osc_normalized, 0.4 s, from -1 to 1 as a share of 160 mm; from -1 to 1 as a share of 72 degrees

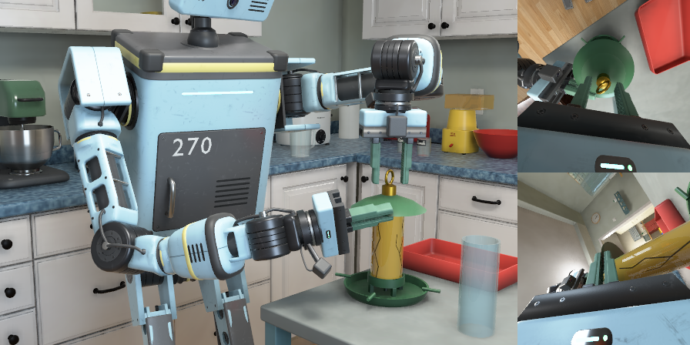R 551 117 167, 44 88 20, -31 36 -88, 5. L 513 158 221, -1 0 -100, 47 88 -1, 41. Base. Camera 1385 -596 422, -86 48 -17, 48 88 0

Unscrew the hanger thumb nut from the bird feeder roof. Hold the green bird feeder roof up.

[0.000, 0.000, 0.000, 0.000, 0.000, 0.000, 0.99, -0.003, 0.001, 0.004, -0.006, -0.004, -0.666, 0.25, 0.000, 0.000, 0.000]
